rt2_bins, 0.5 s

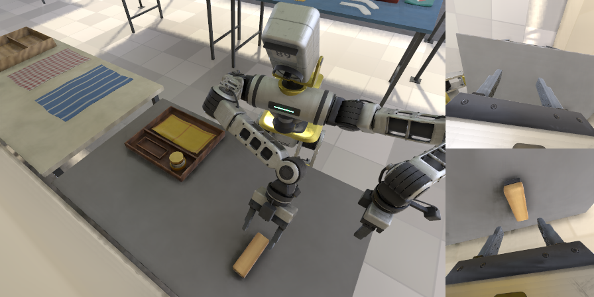R 550 86 112, 56 -12 -82, 21 98 0, 72. L 400 329 132, 0 0 -100, 98 -21 0, 73. Base. Camera 800 139 771, -56 -33 -76, -46 89 -4

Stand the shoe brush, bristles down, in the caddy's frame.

0 147 125 82 128 128 128 88 128 128 128 128 128 128 86 128 128 128
